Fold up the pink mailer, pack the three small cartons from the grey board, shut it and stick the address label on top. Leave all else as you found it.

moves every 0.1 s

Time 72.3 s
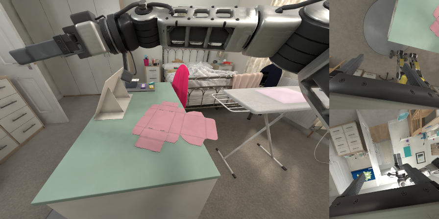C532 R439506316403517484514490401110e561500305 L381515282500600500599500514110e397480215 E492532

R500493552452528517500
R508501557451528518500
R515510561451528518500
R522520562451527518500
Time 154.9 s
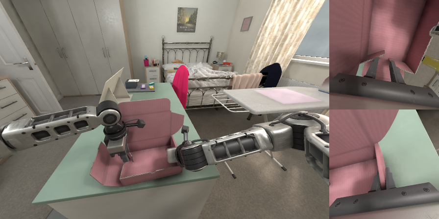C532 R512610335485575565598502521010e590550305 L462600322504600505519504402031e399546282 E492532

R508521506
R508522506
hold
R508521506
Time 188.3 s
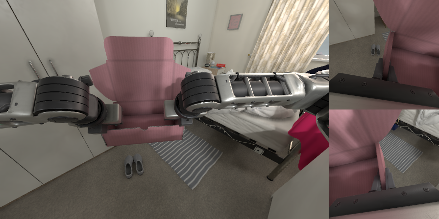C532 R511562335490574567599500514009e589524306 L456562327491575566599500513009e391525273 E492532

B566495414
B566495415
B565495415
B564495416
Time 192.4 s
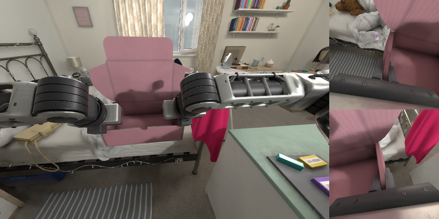C532 R511562335490574567599501514009e588524306 L455562327490574566599501514009e391525273 E492532

B516500500
B530500500
B543500500
B553500500
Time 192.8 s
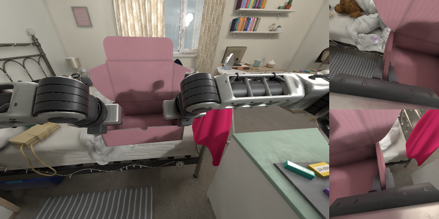C532 R511562335490574567599501514009e588525306 L455562327490574566599501514009e391525274 E492532

B560500501
B562500501
B562500500
B558500500
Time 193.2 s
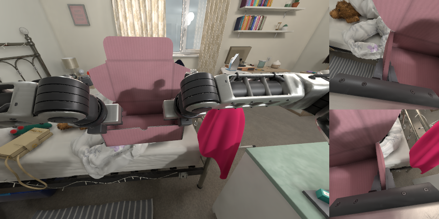C532 R511562335490574567599501514009e588524306 L455562327490575566599501514009e391525273 E492532

B551500500
L500499499 B541500500
B529500500
B515500500
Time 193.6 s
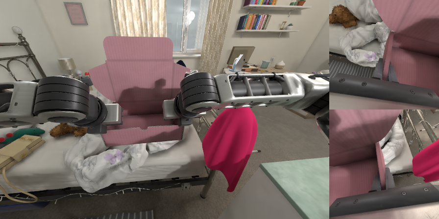C532 R511562335490574566599501514009e588524305 L455562327490575566599502514009e391524273 E492532

B504500499
B500500495
B501500488
B504500480
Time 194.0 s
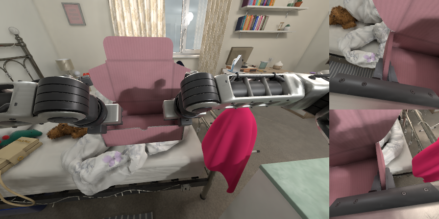C532 R511562335490574567599501514009e588525306 L455562327490574566599502514009e391524274 E492532

B506500474
R501500500 B507500468
B508500462
L501500500 B509500456
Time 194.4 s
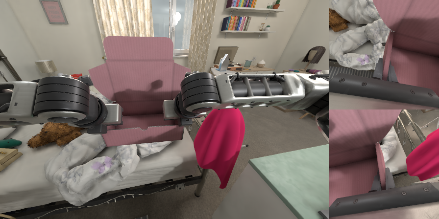C532 R511562335490574567599501514009e588525306 L456562327490574566599501514009e391524274 E492532

R501500500500500499500 B510499450
B510499445
B511499440
B512500435
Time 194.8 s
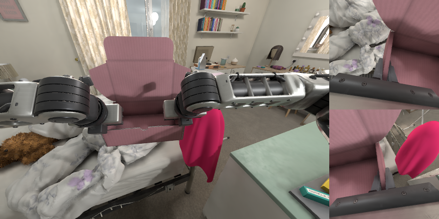C532 R511562335490574567599501514009e588524306 L456562327490575566599501514009e391525274 E492532

L500500501 B513500431
B514499427
B515499424
R501500500 B515499421
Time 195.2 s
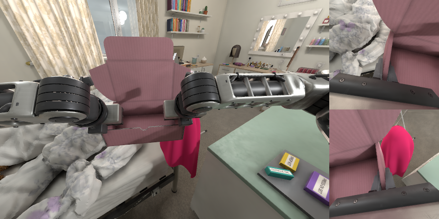C532 R511562335490574567599501514009e588524306 L456562327490575566599502513009e391525274 E492532

B515499419
L500499500 B516498417
B516498415
B516499414
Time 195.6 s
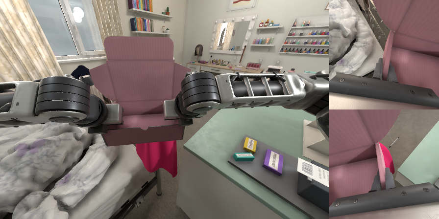C532 R511562335490574567599501514009e589524306 L456562327490575566599501513009e391524274 E492532

B516499414
R500500499 B516499415
B516499415
B516499416
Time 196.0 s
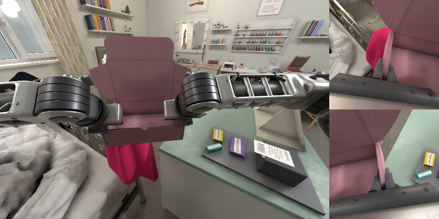C532 R511562335490574567599501514009e589524306 L456562327490575566599502513009e391524274 E492532

B516499418
L500500500499500500500 B515499420
B514499423
B514499426
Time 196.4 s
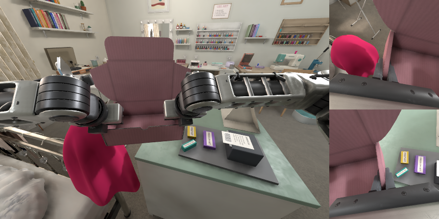C532 R511562335490574566599501513009e589524306 L456562327490575565599502513009e391524274 E492532

B514499430
B513499434
B511499439
B510499443
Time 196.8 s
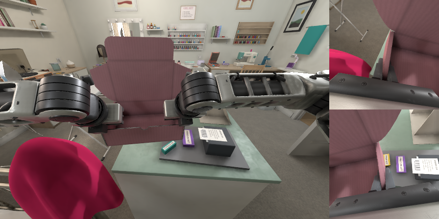C532 R511562335490574566599501514009e589524306 L456562327490575565599502513009e391524274 E492532

L499499499 B510500448
R499500500 B509500454
B508500460
B506500466
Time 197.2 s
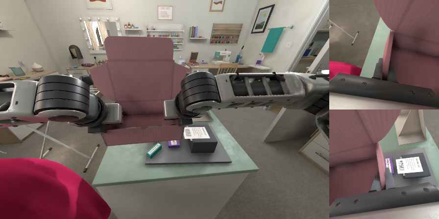C532 R511562335490574566599501514009e588524306 L456561327490575565599502513009e391524274 E492532

B505500472
L499500499500499499500 B504500479
B503500485
R499500500 B502500492
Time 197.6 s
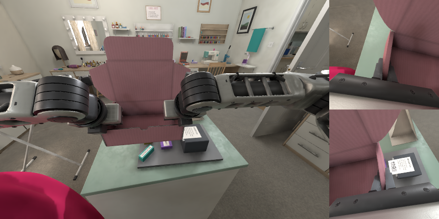C532 R511562335490574566599501514009e588524306 L456562327490575566599501514009e391525273 E492532

hold
hold
hold
hold
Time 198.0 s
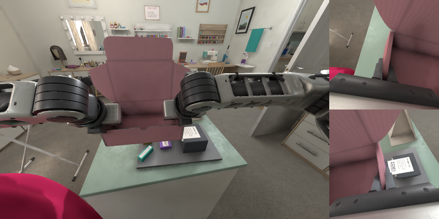C532 R511562335490574566599501514009e588524306 L455562327490575566599501514009e391525273 E492532

L500500500500500500517
hold
hold
R500499500500500501500
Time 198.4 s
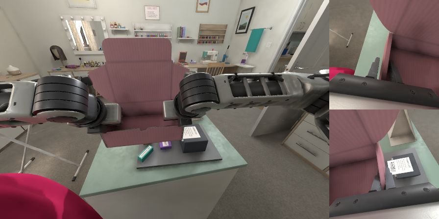C532 R511562335491574567599500514009e588524306 L455562327490575566599501514026e391525273 E492532

L500498500
L500483500
L500465500500500500514
L500461500
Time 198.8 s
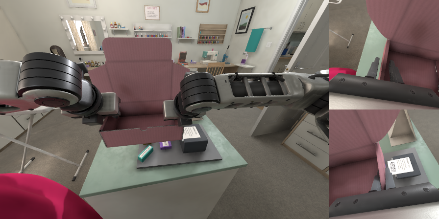C532 R511562335490574566599500514009e588524306 L455552327490575566599501514040e391521273 E492532

R502500500 L500467500
R516505501 L500480500
R534511502 L500492500499501500500
R544514503500500501500 L501497500
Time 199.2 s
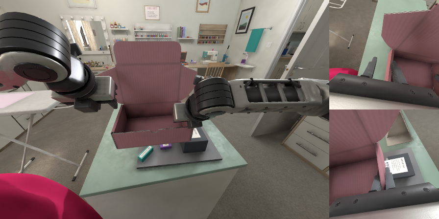C532 R521565336490574567599501514009e596527302 L455545327491575565599501513040e392517272 E492532

R545514503 L502499500498501501520
R544514503 L506507501494505502500
R544514503500500500500 L513517502489509502500
R544515503 L516523503487511502500e508504510
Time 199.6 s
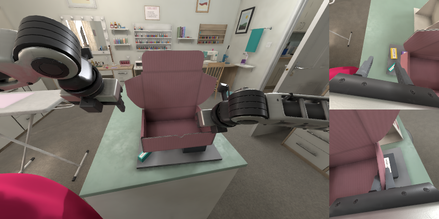C532 R540571337490574567599501515009e614533287 L459549328494582557600504504060e394518275 E492532

R544514502 L516523503487512502500
R544514502500500500500 L516522503487512502500
R544514503 L516523503486512502500
R545514504 L516523503486512503500
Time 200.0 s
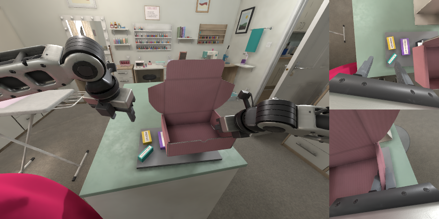C532 R559577339490574566599500515009e625536267 L466559329500592539599506484060e399521280 E492532

R543513503 L515522503487511503500
R528508501501500501500 L515521502487511502500
R510503500 L515522502487512502500
R500500500500500500500 L515522502487512502500
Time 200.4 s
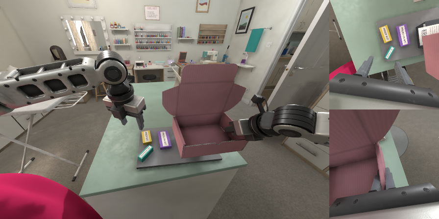C532 R568580339489573567599501515009e629536255 L473568330502598520594505466060e407525286 E492532

R499500500 L515521502486511502500
L514520503487511503500
L513522503488511503500
L509525501492507501500
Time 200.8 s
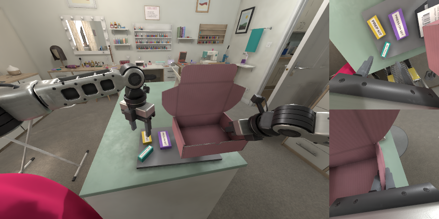C532 R568580339489573567599501515009e629536255 L478578331500600501587501451060e416529292 E492532

L503529500497503500500e505510503
L500531500e500513501
L500530500e498515500
L500520500e500510501
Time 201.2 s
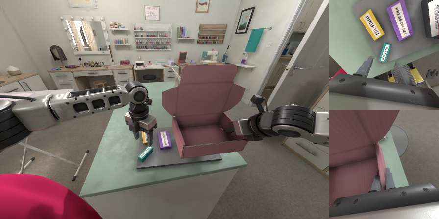C532 R568580339489573567599501515009e629536255 L479591331500600500587500450060e418535293 E492532

hold
L500500500
hold
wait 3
R499499499 L500499499
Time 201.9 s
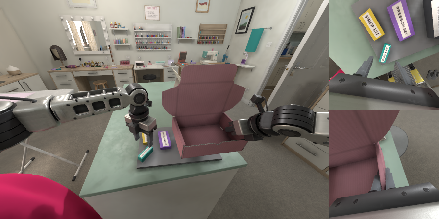C532 R568580339489573567599501515009e629536255 L479591331500600500587500450060e417536293 E492532

hold
hold
hold
L501516501500502500500
L501532502500504500500
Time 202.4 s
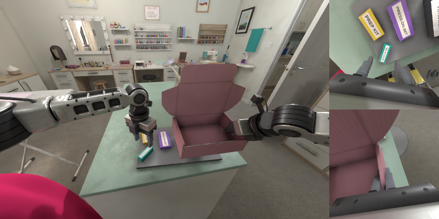C532 R568580339489573567599501515009e629536255 L479593331500600500586500449060e417537293 E492532

L501540502500505500500
L501537502500504500500
L501529500500503500500
L501519500
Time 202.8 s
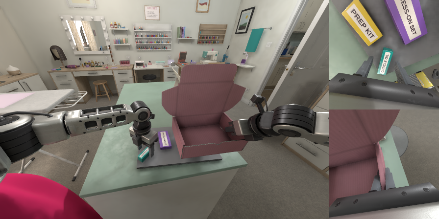C532 R568580339489573567599501515009e629536255 L479608332500600500583500444060e419545293 E492532

L500509500
L500503500
hold
L500500500500500500460
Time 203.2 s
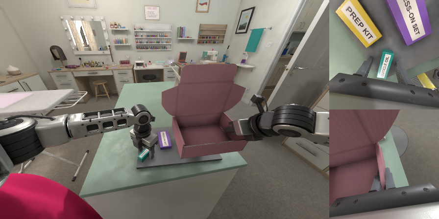C532 R568580339489573567599501515009e629536255 L479611332500600500583500444060e419546293 E492532

L500500500500500500460
L500499500500500500476
hold
L500496500
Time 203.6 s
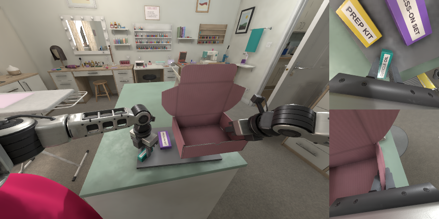C532 R568580339489573567599501515009e629536255 L479611332500600500583500444025e419546293 E492532

L500478500500500500491e498486501
L500462500e498476502
L500470500e499484501
L500489500
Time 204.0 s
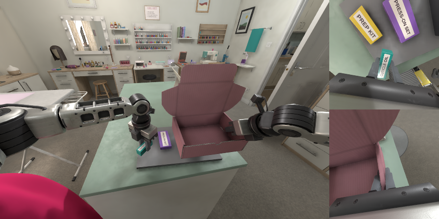C532 R568580339489573567599501515009e629536255 L479600332500600500583500444025e418540293 E492532

hold
hold
L500478500
L500456500
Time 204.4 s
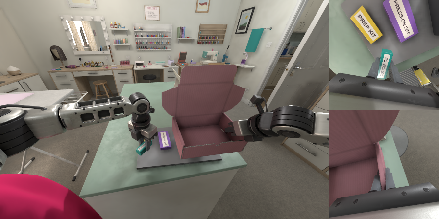C532 R568581339489574567599501515009e629536255 L480597332500600500583500444025e418539293 E492532

L500446500
L500448499e503472500
L500448500
L502451499500499500500
